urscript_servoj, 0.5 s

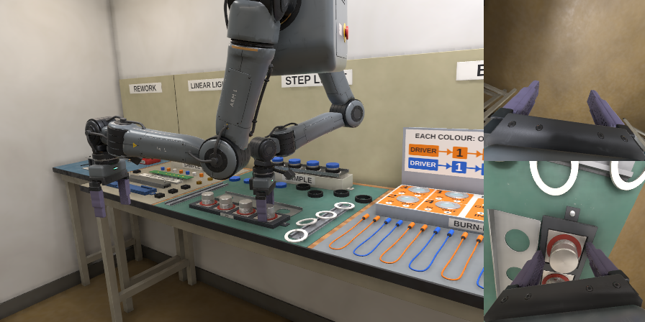R joints -23 26 -45 117 -1 -83 49, 160 -101 28, -1 -1 -100, -4 100 -1, 80. L joints 12 -3 -2 91 -11 -104 13, 500 199 132, 0 0 -100, 0 100 0, 94. Torso joints 569. Base. Camera -195 994 450, 36 -91 -21, -93 -35 -6
servoj([-0.4078, 0.4493, -0.7821, 2.0450, -0.0224, -1.4569, 0.8636]) # right
rq_move(37) # right
servoj([0.2180, -0.0540, -0.0305, 1.5868, -0.1963, -1.8110, 0.2323]) # left
rq_move(0) # left
set_torso([0.569])
set_base([0.000, 0.000, 0.0000])

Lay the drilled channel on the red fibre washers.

servoj([-0.4458, 0.4505, -0.7382, 2.1741, -0.0167, -1.5600, 0.8401]) # right
rq_move(118) # right
